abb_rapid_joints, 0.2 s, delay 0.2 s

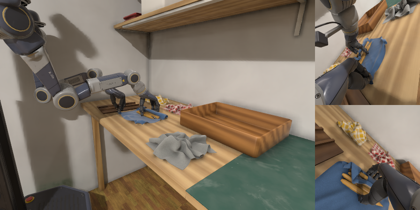R joints -36 33 34 72 -10 -64 -14, 594 -60 777, -1 0 -100, 96 27 -1, 66, tips 15 7 125, 21 87 126, 4 89 126, -13 87 122, -27 87 110. L joints -8 7 -18 102 3 -68 -1, 451 17 785, 5 -2 -100, -88 47 -5, 0, tips 13 -48 122, 22 -48 125, 3 -46 125, -13 -47 122, -28 -49 109. Torso joints 554. Base. Camera 226 -893 1070, 44 86 -27, 89 -46 1
T_ROB_R: MoveAbsJ [-35.7,33.4,34.3,71.9,-10.0,-64.3,-14.0], vmax, fine, tool0;
T_ROB_R: g_MoveTo 65.9;
T_ROB_R: Set_thumb [15.2,7.4,125.0];
T_ROB_R: Set_index [21.2,87.3,125.8];
T_ROB_R: Set_middle [4.2,89.3,125.5];
T_ROB_R: Set_ring [-13.1,87.2,121.8];
T_ROB_R: Set_little [-27.3,86.7,109.6];
T_ROB_L: MoveAbsJ [-8.0,6.6,-18.1,101.9,2.9,-67.9,-1.2], vmax, fine, tool0;
T_ROB_L: g_MoveTo 0.0;
T_ROB_L: Set_thumb [12.8,-47.8,122.3];
T_ROB_L: Set_index [21.9,-47.6,124.8];
T_ROB_L: Set_middle [2.6,-45.7,124.5];
T_ROB_L: Set_ring [-12.9,-47.2,121.6];
T_ROB_L: Set_little [-28.0,-49.0,109.0];
Set_torso [554.4];
Set_base [0.0,0.0,0.0];

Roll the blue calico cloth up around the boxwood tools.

T_ROB_R: MoveAbsJ [-37.1,30.3,34.6,75.2,-8.0,-61.4,-13.9], vmax, fine, tool0;
T_ROB_R: g_MoveTo 50.9;
T_ROB_R: Set_thumb [15.3,13.2,125.1];
T_ROB_R: Set_index [21.2,84.2,125.8];
T_ROB_R: Set_middle [4.1,86.3,125.5];
T_ROB_R: Set_ring [-12.1,83.3,121.8];
T_ROB_R: Set_little [-27.3,85.7,109.7];
T_ROB_L: Set_thumb [18.3,-69.9,110.8];
T_ROB_L: Set_index [19.0,-32.6,117.8];
T_ROB_L: Set_middle [4.7,-38.9,120.7];
T_ROB_L: Set_ring [-12.9,-47.6,121.6];
T_ROB_L: Set_little [-27.9,-49.0,109.0];
